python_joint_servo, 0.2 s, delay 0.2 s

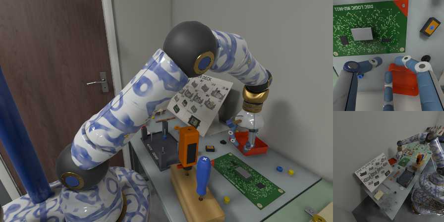R joints 38 39 38 83 -24 66 -44, 574 -127 73, 2 0 -100, 69 73 2, 31, tips 0 -23 146, 20 12 147, -20 12 146. Torso joints 466. Base. Camera 36 -347 437, 56 73 -40, 79 -61 0
arm.servo_j([0.669, 0.677, 0.656, 1.442, -0.427, 1.145, -0.763])
arm.gripper.move(0.031)
arm.move_thumb(0.000, -0.023, 0.146)
arm.move_index(0.020, 0.012, 0.147)
arm.move_middle(-0.020, 0.012, 0.146)
torso.move(0.466)
base.move(0.000, 0.000, 0.000)

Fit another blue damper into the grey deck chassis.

arm.servo_j([0.664, 0.891, 0.600, 1.065, -0.474, 1.279, -0.961])
arm.move_thumb(0.000, -0.022, 0.146)
arm.move_index(0.020, 0.011, 0.147)
arm.move_middle(-0.020, 0.012, 0.147)
